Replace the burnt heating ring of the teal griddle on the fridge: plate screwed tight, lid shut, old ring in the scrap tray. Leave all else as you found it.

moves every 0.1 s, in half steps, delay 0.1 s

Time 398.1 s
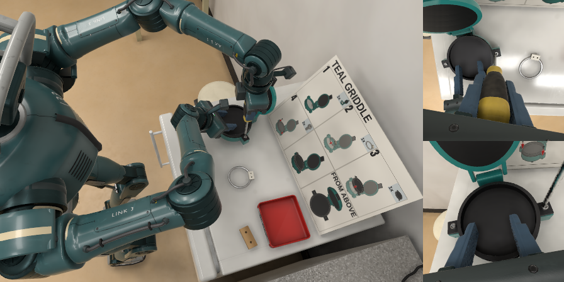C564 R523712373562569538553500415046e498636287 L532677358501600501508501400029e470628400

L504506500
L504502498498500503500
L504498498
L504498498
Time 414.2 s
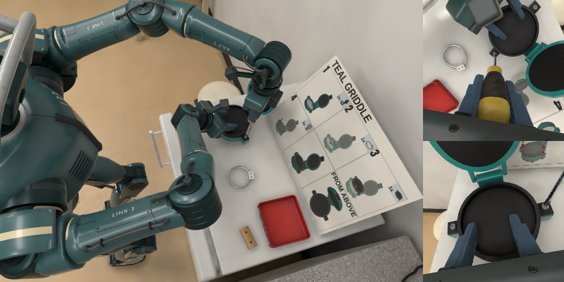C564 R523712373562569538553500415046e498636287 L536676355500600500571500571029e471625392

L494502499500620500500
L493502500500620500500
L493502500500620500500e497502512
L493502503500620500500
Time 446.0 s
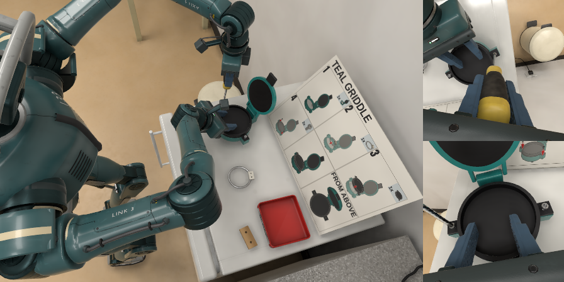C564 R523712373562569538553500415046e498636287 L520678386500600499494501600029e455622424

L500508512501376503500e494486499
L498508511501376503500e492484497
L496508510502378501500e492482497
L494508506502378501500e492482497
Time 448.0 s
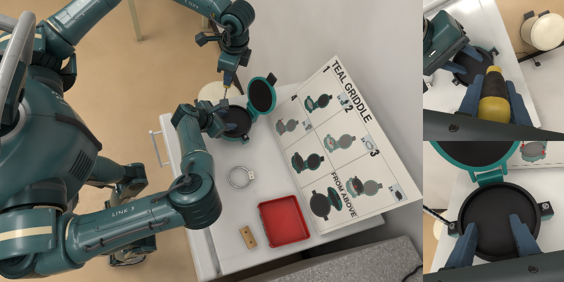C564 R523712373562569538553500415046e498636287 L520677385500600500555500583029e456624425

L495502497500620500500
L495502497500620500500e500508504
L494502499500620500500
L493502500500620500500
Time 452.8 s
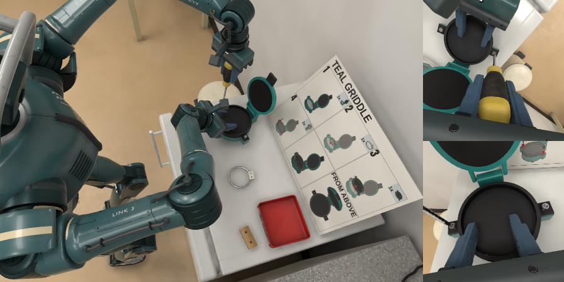C564 R523712373562569538553500415046e498636287 L520677387500600500461500592029e454621424

L505500491500622500500e506512499
R499520497 L503502492500622500500e506514501
L500502493500620500500e502514504
L499500494500620500500
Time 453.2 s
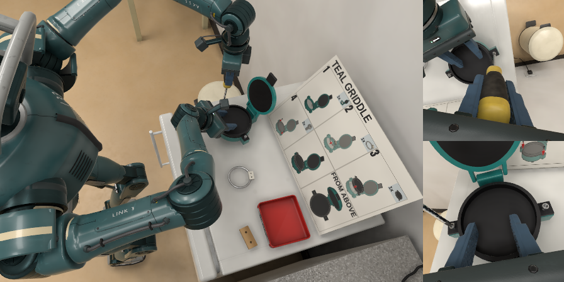C564 R523712373561569538553500415046e498636287 L520676386500600500546500589029e455624424

L497502493500620500500
L496502495500620500500
L492502497500620500500
L493502500500620500500e497508508
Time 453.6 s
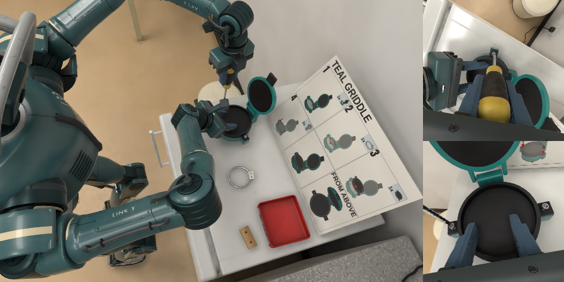C564 R523712373561569538553500415046e498636287 L518677385500600500597500523029e456627426

L493502500500620500500
L494502501500620500500
L495502504500620500500
L496502507500622500500
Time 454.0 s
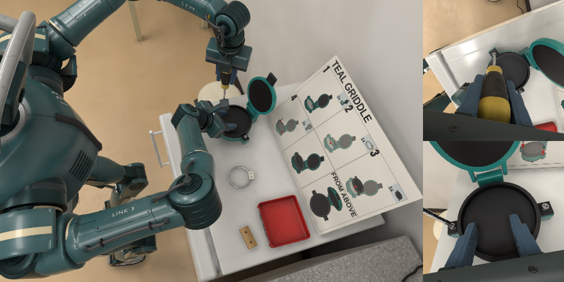C564 R523712373561569538553500415046e498636287 L517677385500600500580500440029e455629428

L496500507500622500500e496506507
L497502508502620501500e498504503
L499502509500612500500e497506505
L500510507500572500500
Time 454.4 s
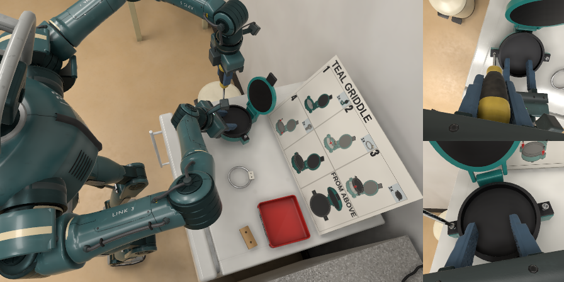C564 R523712373561569538553500415046e498636287 L516677386500600500519500402029e454631429

L501514503500528500500
L503512499
hold
hold
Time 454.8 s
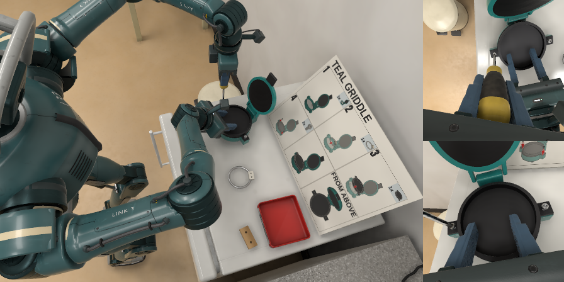C564 R523712373561569538553500415046e498636287 L516678387500600499506500400029e454632429

R498522499 L504510498500452500500
L505512496500402500500
L507512493502378501500
L510512495500376500500
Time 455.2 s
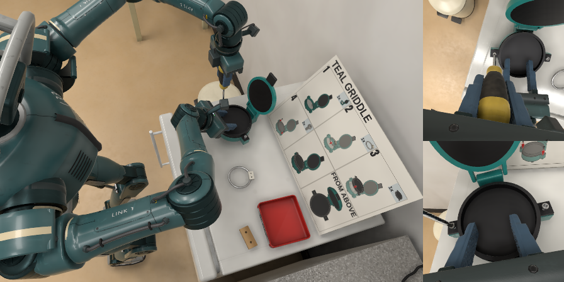C564 R523712373562569538553500415046e498636287 L516678385500600500565500424029e455631428

L511512497500376500500e503488492
L512512500500376500500e503486492
L512512500500376500500e503486492
R499522497 L512512503500374500500
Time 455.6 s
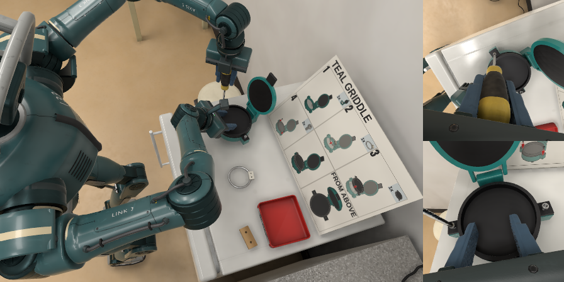C564 R523712373562569538553500415046e498636287 L518678384500600499600500502029e455628426

L513512506500374500500
L513512506502376501500
L512512507502376501500
L510512511502376501500
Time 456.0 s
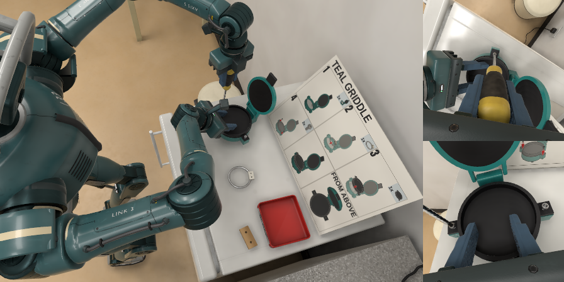C564 R523712373562569538553500415046e498636287 L519678385500600499570501571029e456626425

L507510511500374500500e497486498
L504510512502374501500e498484496
L503510511502376501500e497486498
L503510511502376501500e494484499
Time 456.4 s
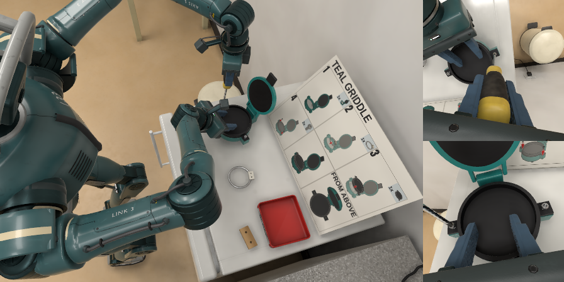C564 R523712373562569538553500415046e498636287 L520678387500600499478501598029e455624425

L500510512501376503500
L498510511501376503500
L495510509501376503500
L494510506501376503500
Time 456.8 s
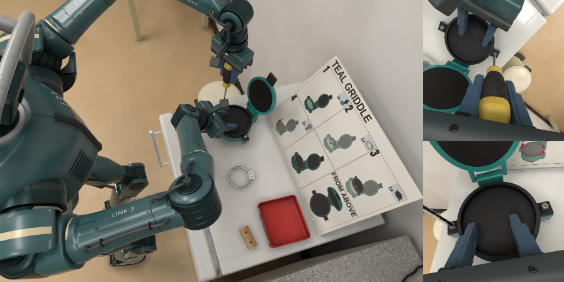C564 R523712373562569538553500415046e498636287 L519678388500600499417501555029e453620425

L492510505501376503500
L493510503501376503500e493478493
L493510500501376503500
L494508499501384503500
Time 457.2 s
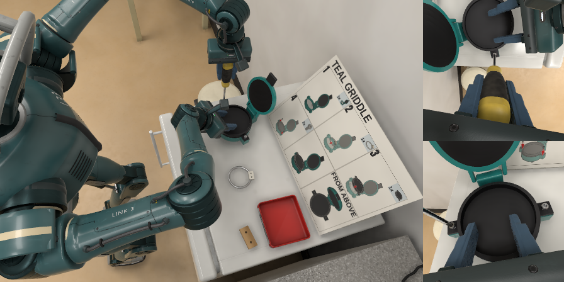C564 R523712373562569538553500415046e498636287 L517678389500600499404500471029e451616424

L498502499501424503500
L500494500499468502500
L502484501
L502478501
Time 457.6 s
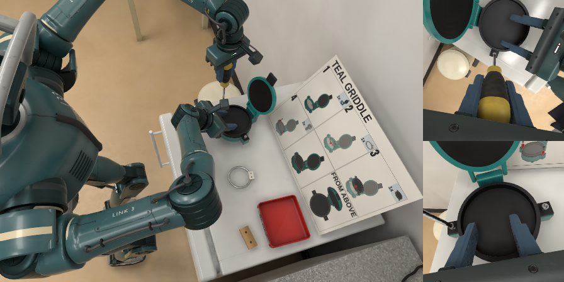C564 R523712373562569538553500415046e498636287 L517676389500600499420499441029e451614424

L502486501
L502496501
hold
hold
R497522498497500505480 L484492511
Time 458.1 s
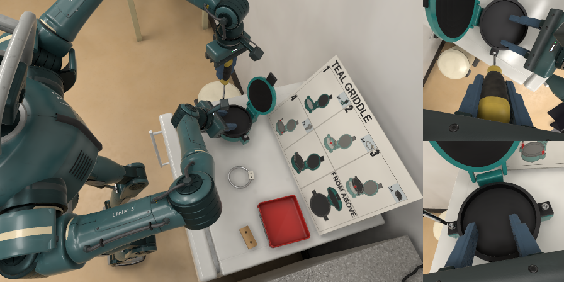C564 R523712373562569538553500415046e498636287 L517674389500600499420500441029e450613423

R497518498 L461482521
R497504498497504508500 L439472530
R497486498502508513500 L426466536
R498470496507518523500 L416462540
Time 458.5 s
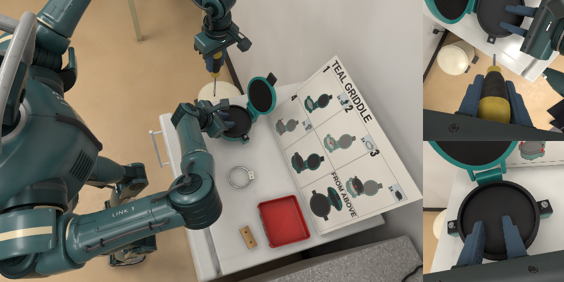C564 R522710372559573536549504413026e498635287 L503668395500600499420500441029e439611432

R494462494512530531500 L415462539
R489474491516544543500 L428468533
R487490490515556552500 L446476526e450496523
R488498488514564553500 L473486514
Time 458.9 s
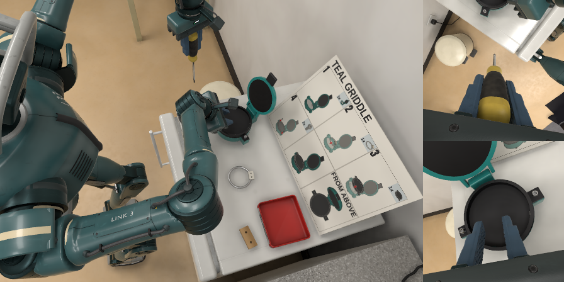C564 R521705371546584528519521404026e499634284 L491662401500600499420500441029e425610440

R486500489511568551500 L490496505
R484500488507570549500
R484498488501572548500
R484496488496574545500
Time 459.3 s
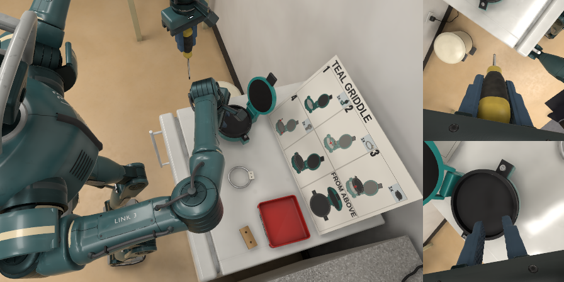C564 R518705368524596514462523411026e499638286 L489662402500600499420499441029e424610440

R483496489494572541500
R486500489491566534500
R489504491489556526500
R493508493491540518500
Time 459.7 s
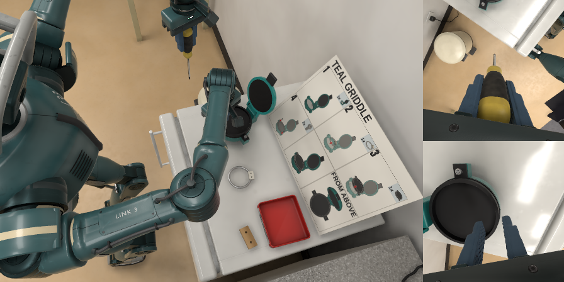C564 R515705366503600501421503439026e498641292 L489662402500600499420499441029e424610440

R495510497494524510500
hold
hold
hold
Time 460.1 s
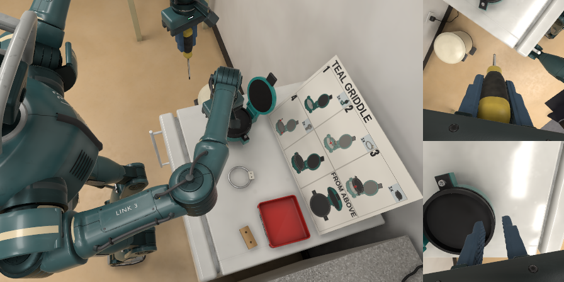C564 R514706365498600499415498448026e497642294 L489662402500600499420499441029e424610440

hold
hold
L498498499
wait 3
R500514500501502498500
R502528501502502497500
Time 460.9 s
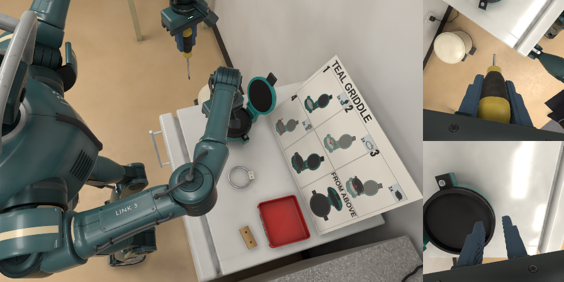C564 R514706365498600499415498448026e497642293 L489662402500600499420499441029e424610440

R502536501
R502534501501502498500
R499522502
hold
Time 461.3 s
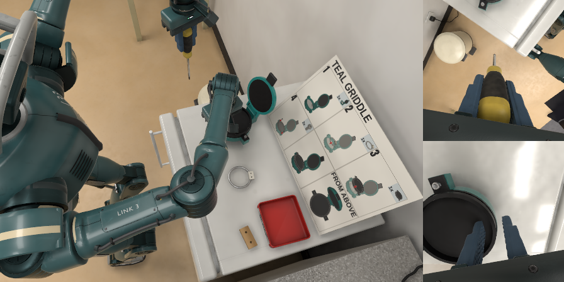C564 R515713366500600500414500449026e497646293 L489662402500600499420499441029e424610440

hold
R500498500500500500474
hold
hold
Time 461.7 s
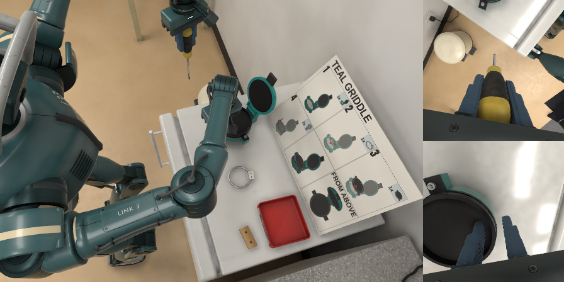C564 R514713366500600500414500449019e497646293 L489662402500600499420499441029e424610440

hold
hold
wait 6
R500494500
R500486500
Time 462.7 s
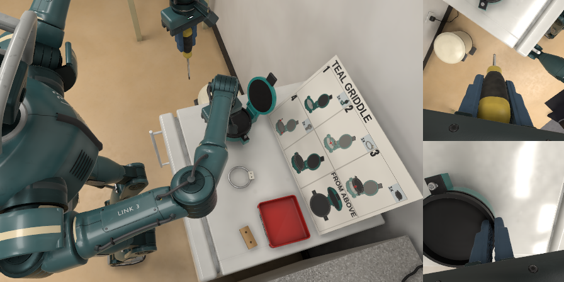C564 R514713366500600500414500449005e497646293 L489662402500600499420499441029e424610440

R500480500
R500480500
R500486500
hold
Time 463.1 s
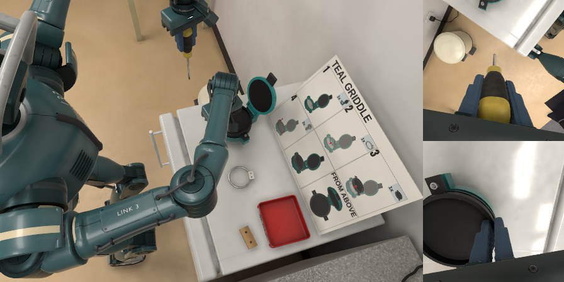C564 R514709366500600500414499449005e497644293 L489662402500600499420499441029e424610440

hold
R500498500501500498500
hold
hold
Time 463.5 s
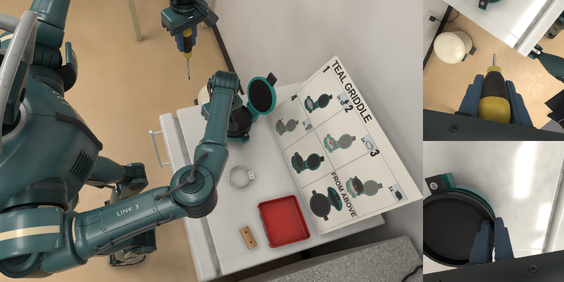C564 R514709366500600500414500449005e497644293 L489662402500600499420499441029e424610440

hold
R487494483
R471488463
R455488444499502497500
R444494430e513472433
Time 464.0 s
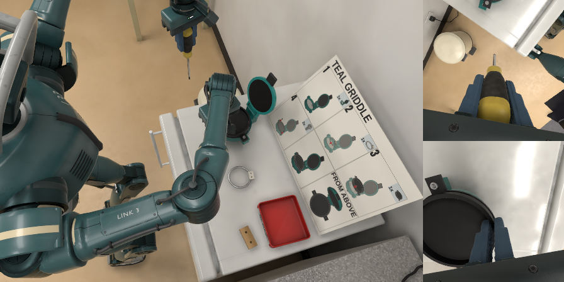C564 R509707359501600500414501450005e500641285 L489662402500600499420499441029e424610440

R438502422
R435508420
R441522428
R451534442
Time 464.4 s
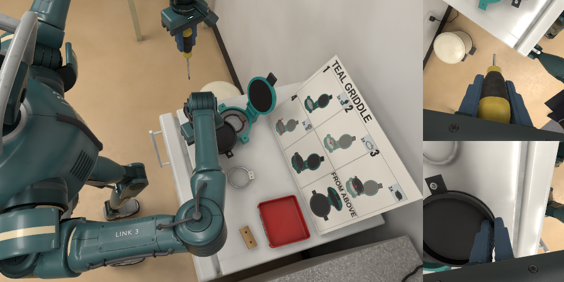C564 R498709345501600500414501450005e501637270 L489662402500600499420499441029e424610440

R468546461
R483550478
R494548491
R498540499
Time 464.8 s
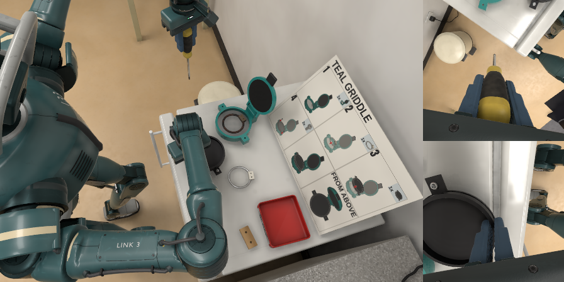C564 R492718338501600500413500450005e502642266 L489662402500600499420499441029e424610440

R500526500
R500516500
hold
hold
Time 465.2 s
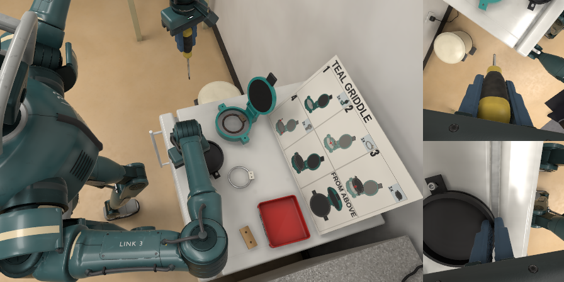C564 R492723338501600500414501450005e502644267 L489662402500600499420499441029e424610440

hold
R500500500
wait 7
R500500500500500500515
hold
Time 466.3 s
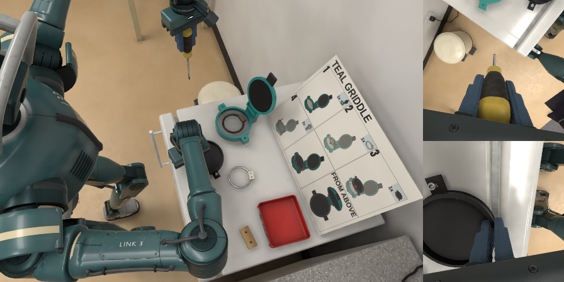C564 R492723338501600500414501450011e502644267 L489662402500600499420499441029e424610440

hold
hold
R500496500
R500486500
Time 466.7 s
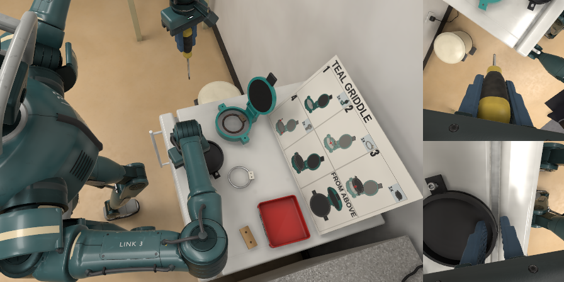C564 R492722338501600500414501450020e502644267 L489662402500600499420499441029e424610440

R500470500
R502448501
R506434506
R519434519
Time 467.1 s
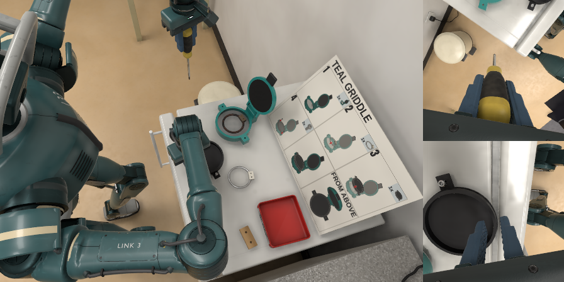C564 R492713338501600500414501450020e502639266 L489662402500600499420499441029e424610440

R535446535
R552468553499500502500
R564484568
R571496575
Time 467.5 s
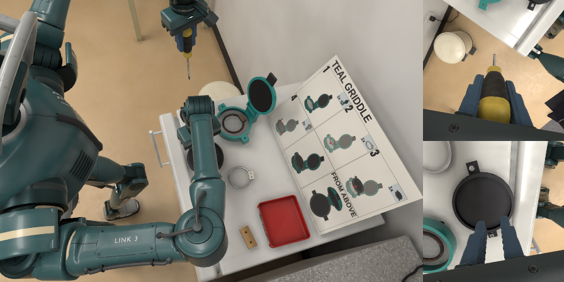C564 R502705348500600499413500450020e501638274 L489662402500600500420499441029e424610440

R576498578
R576502578503498499500
R574502574
R563508565
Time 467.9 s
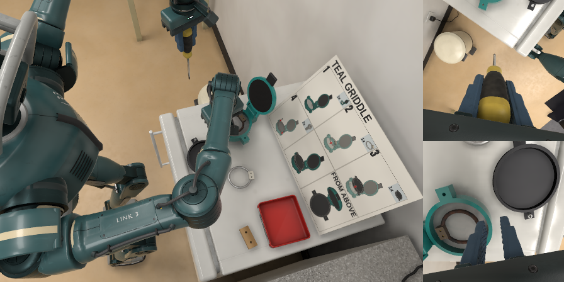C564 R518705364499600500414499449020e498642292 L489662402500600500420499441029e424610440

R552512553
R535516535
R519514519
R509510508
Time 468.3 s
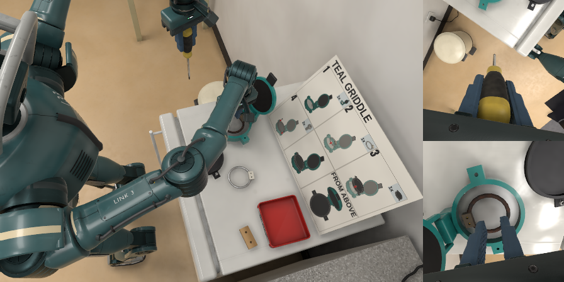C564 R526708372500600500414500449020e492646305 L489662402500600499420499441029e424610440

hold
hold
R500502500
R501510498500498500500
R499522497
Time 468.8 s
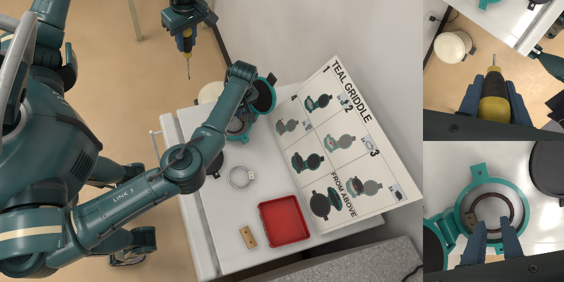C564 R526708373500600500414500449020e492647306 L489662402500600499420499441029e424610440

R501532498
R500538500
R500534500498498499500
R500528500
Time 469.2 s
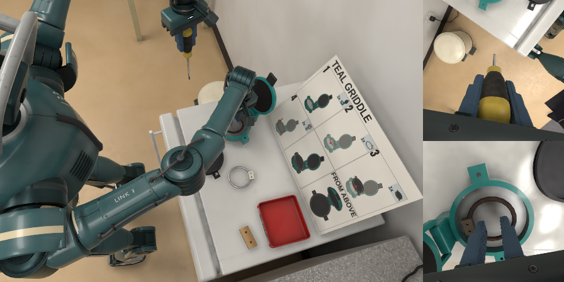C564 R526715372500600500414500448020e491651306 L489662402500600499420499441029e424610440

R500514500500500500500
hold
R500500500
hold
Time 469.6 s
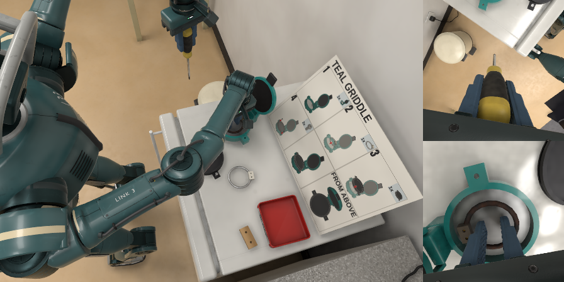C564 R526718372500600500415500448020e491652306 L489662402500600499420499441029e424610440

R499500502500500500526
hold
R500500500
hold
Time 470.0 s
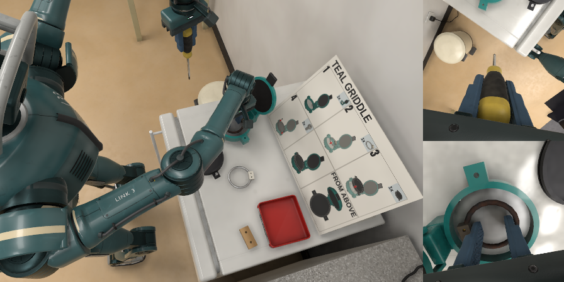C564 R526718372500600500415500448036e491652307 L489662402500600499420499441029e424610440

hold
hold
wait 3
R500492500
R500482500
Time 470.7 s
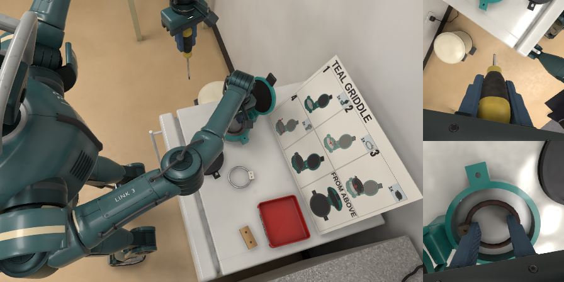C564 R526717372500600500415500448037e491652307 L489662402500600499420499441029e424610440

R500466500
R500458500
R500456500
R500462500
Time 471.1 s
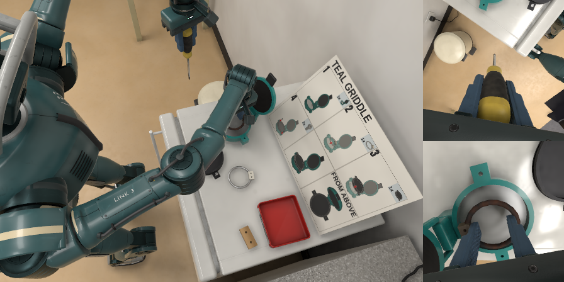C564 R526710372500600500415500448038e491648306 L489662402500600499420499441029e424610440

R500476500
hold
hold
hold
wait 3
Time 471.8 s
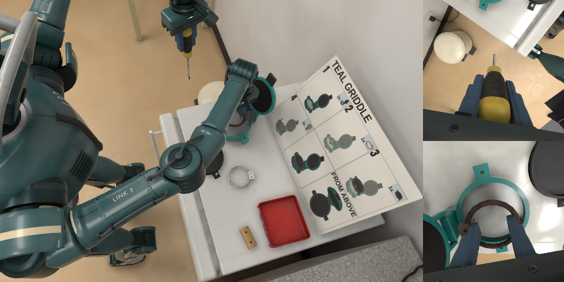C564 R526707372500600500415500448038e491646306 L489662402500600499420499441029e424610440

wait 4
R508500479500502500500
R518500455500506500500
R531500430500510500500
R537500417500510500500
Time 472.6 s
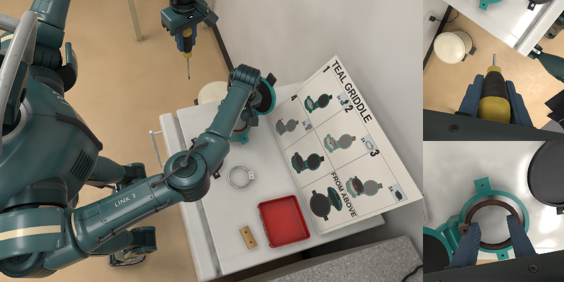C564 R529707364500600500413500451038e496645297 L489662402500600499420499441029e424610440

R542500406500512500500
R544502402500514500500
R545502401499514502500
R543502400499512502500e513490426
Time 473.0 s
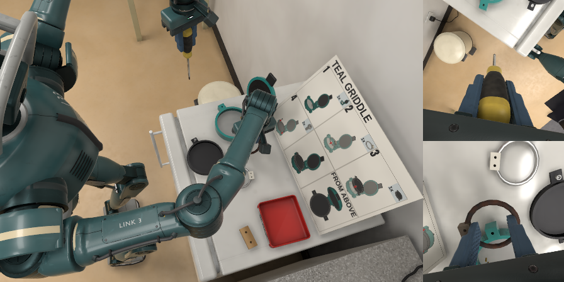C564 R539707344500600500409500460038e501644280 L489662402500600499420499441029e424610440

R543502400500512500500
R545500401500514500500
R543502400500514500500
R542504401500512500500
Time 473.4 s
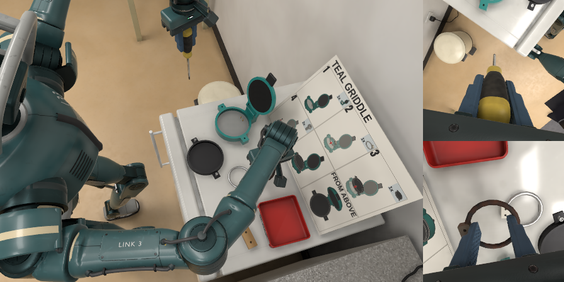C564 R548707324500600500405500469038e502643264 L489662402500600499420499441029e424610440

R542508406500510500500
R539512414499508502500
R533514428499506502500
R524512446
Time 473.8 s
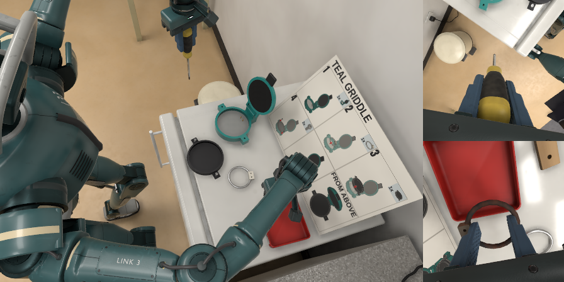C564 R556710306499600500403499474038e501645255 L489662402500600499420499441029e424610440

R512508470
hold
hold
hold
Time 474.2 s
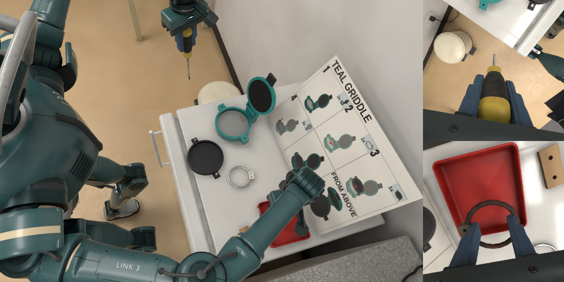C564 R557711302499600500403499475038e501645253 L489662402500600499420499441029e424610440

hold
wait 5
R507506485
R512514470499502497500
R513530461
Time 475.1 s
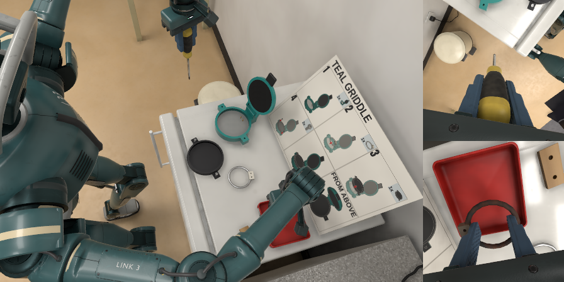C564 R558711300500600500403500475038e501646252 L489662402500600499420499441029e424610440

R511540467
R509546477
R505544491
R501532498
